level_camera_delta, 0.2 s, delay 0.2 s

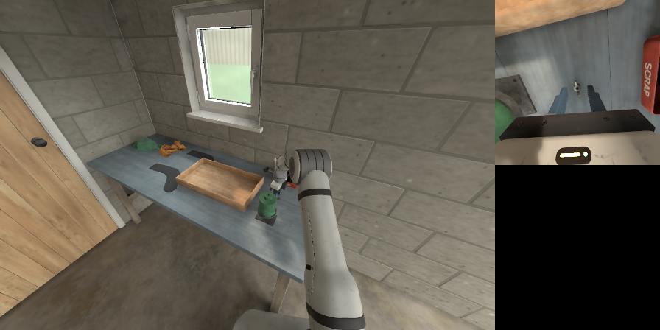R 170 694 680, 0 100 1, 57 -1 82, 38. Base. Camera 727, 0 58 82, 100 0 0

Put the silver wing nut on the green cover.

R499520500500500500500 B500500500
